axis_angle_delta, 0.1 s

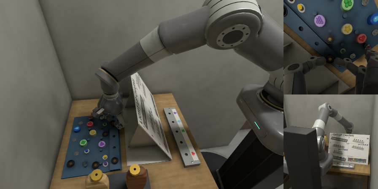R 705 -28 862, 4 -3 -100, 84 -55 5, 22, tips 0 -26 158, 30 107 170, 0 20 160, -30 106 170. Base. Camera 561 451 1451, 2 -77 -64, -100 -5 4

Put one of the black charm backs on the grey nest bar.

position: -0.1 0.0 0.7; rotation: 0.02 0.93 -0.36 0.1; gripper: 0.7; thumb: 0.0 0.6 -0.3; index: 0.0 -0.8 0.5; middle: 0.0 -1.0 -0.4; ring: 0.0 -0.8 0.5
base: 0.0 0.0 0.0
